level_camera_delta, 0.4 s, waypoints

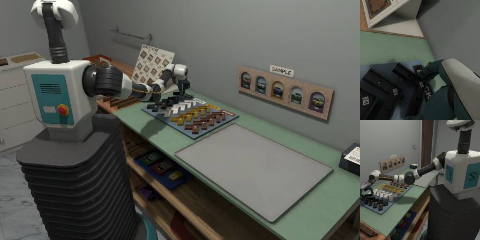R -28 704 1657, 0 100 3, 11 -3 99, 69, tips 16 6 125, 24 89 125, 7 90 125, -10 43 56, -22 42 51. Base. Camera 754, -3 47 88, 100 6 0

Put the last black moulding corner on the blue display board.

R496505502500499500485t502536494i499480499m500481497r500500500l501499501 B500500500
